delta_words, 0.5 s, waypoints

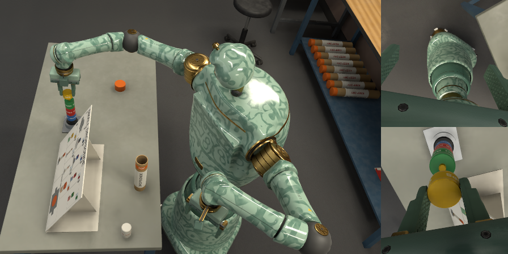R -351 1180 1132, -1 100 -1, 100 1 4, 38. L 198 1082 535, 0 100 0, -78 0 62, 110. Base. Camera 1409, 11 76 64, 99 -15 0

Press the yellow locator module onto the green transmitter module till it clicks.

R left 1 down 36 away 13 tipaway 0 close 10 L right 0 B500500500
